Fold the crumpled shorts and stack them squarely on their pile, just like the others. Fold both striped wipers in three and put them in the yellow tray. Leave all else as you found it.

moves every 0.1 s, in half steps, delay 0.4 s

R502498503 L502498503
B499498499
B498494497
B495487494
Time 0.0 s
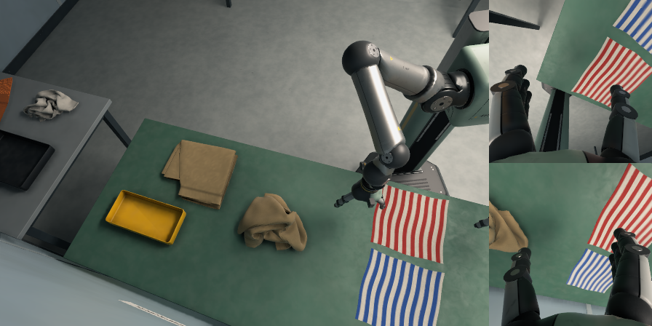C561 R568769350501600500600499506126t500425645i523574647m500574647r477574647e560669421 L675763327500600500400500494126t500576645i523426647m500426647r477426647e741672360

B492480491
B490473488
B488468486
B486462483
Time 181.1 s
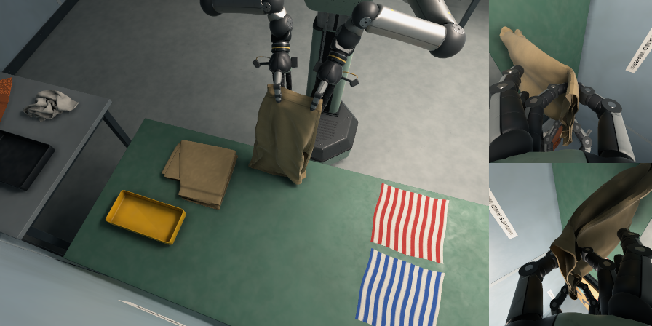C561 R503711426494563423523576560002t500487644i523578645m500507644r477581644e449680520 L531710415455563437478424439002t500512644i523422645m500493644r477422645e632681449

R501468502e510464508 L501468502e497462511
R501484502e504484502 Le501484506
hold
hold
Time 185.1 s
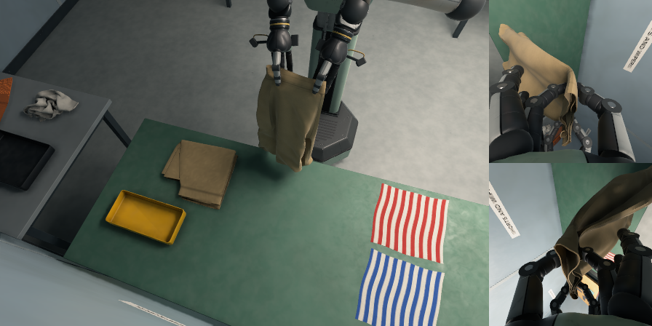C561 R503691425495569428524571566002t500487644i523578645m500507644r477581644e453653524 L531690415456569442475429434002t500512644i523422645m500493644r477422645e632655454

hold
hold
hold
hold
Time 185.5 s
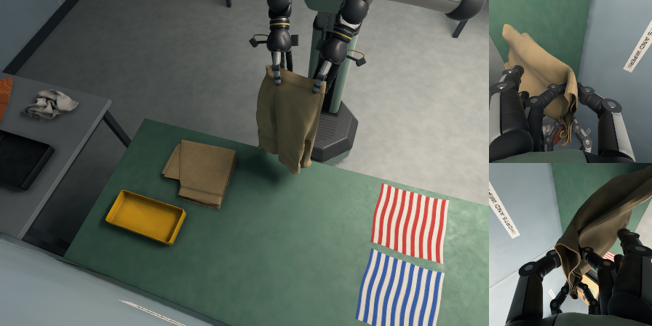C561 R503691425495569428524571566002t500487644i523578645m500507644r477581644e453653524 L531690415456569442475429434002t500512644i523422645m500493644r477422645e632655454

hold
hold
hold
hold
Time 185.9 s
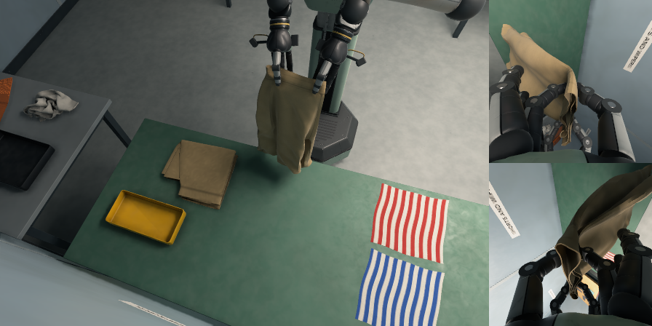C561 R503691425495569428524571566002t500487644i523578645m500507644r477581644e453653524 L531690415456569442475429434002t500512644i523422645m500493644r477422645e632655454

hold
hold
hold
hold
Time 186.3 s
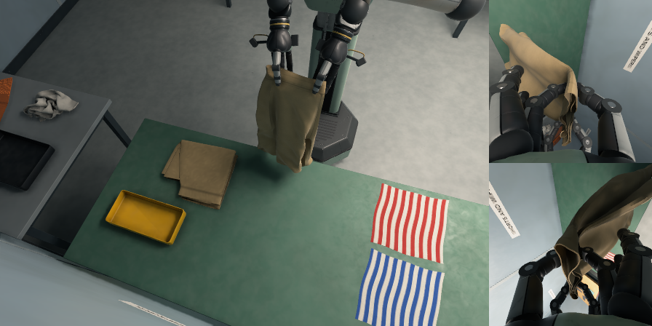C561 R503691425495569428524571566002t500487644i523578645m500507644r477581644e453653524 L531690415456569442475429434002t500512644i523422645m500493644r477422645e632655454

hold
hold
hold
hold
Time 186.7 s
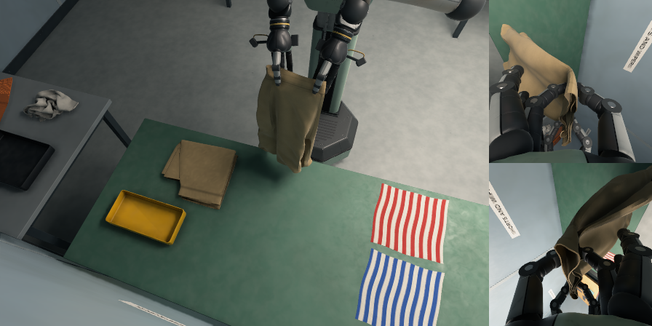C561 R503691425495569428524571566002t500487644i523578645m500507644r477581644e453653524 L531690415456569442475429434002t500512644i523422645m500493644r477422645e632655454

hold
hold
hold
hold
